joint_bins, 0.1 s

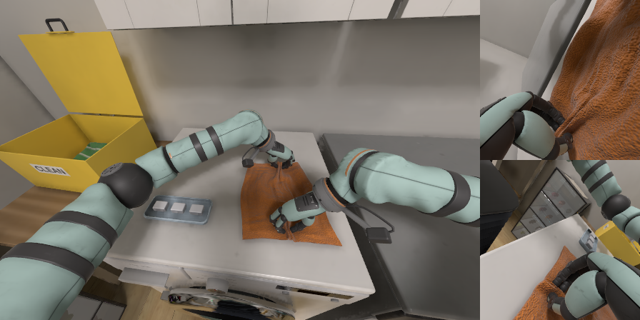R joints 81 66 -55 125 120 -70 -1, 426 -75 102, 0 2 -100, -4 100 2, 11, tips 14 32 101, 18 54 103, 3 58 103. L joints 95 30 -57 72 102 -69 -17, 638 -67 103, 30 -2 -95, -3 100 -3, 12, tips 14 -32 101, 17 -54 103, 3 -58 104. Torso joints 121. Base. Head 6 24. Camera 244 9 470, 75 10 -66, 10 -99 -3

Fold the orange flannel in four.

128 128 128 128 128 128 128 34 128 125 129 128 129 128 128 128 128 128 128 128 128 128 128 128 33 128 131 129 128 126 128 128 128 128 128 128 128 128 128 128
